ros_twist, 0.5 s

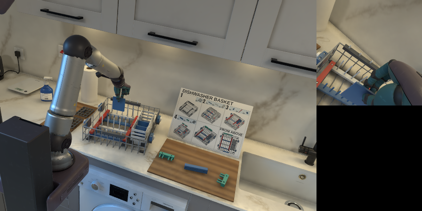R 595 -2 196, 4 1 -100, 99 11 4, 0, tips 15 41 124, 23 54 125, 5 54 125, -10 42 56, -22 41 51. Base. Camera -634 -571 900, 85 23 -47, 33 -94 13

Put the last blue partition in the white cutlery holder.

twist: {linear: {x: 0.087, y: -0.227, z: 0.001}, angular: {x: 0.00, y: -0.03, z: 0.05}}
gripper: {position: 0.000}
thumb: {thumb_x: 0.000, thumb_y: 0.000, thumb_z: 0.000}
index: {index_x: 0.000, index_y: 0.000, index_z: 0.000}
middle: {middle_x: 0.000, middle_y: 0.000, middle_z: 0.000}
ring: {ring_x: 0.000, ring_y: 0.000, ring_z: 0.000}
little: {little_x: 0.000, little_y: 0.000, little_z: 0.000}
cmd_vel: {linear: {x: 0.000, y: 0.000}, angular: {z: 0.000}}
